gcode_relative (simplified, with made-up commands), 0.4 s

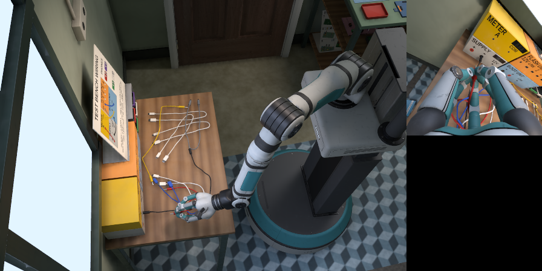R 670 270 893, 89 -2 -46, -16 -95 -27, 5, tips 0 -11 147, 11 -4 147, 7 9 147, -5 8 147, -9 -3 147. Base. Camera 628 781 2360, -5 -49 -87, -99 11 0

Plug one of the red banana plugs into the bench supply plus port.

G91 G1 X54.9 Y7.5 Z-31.4 A-0.2 B-1.2 C0.2 S0.0
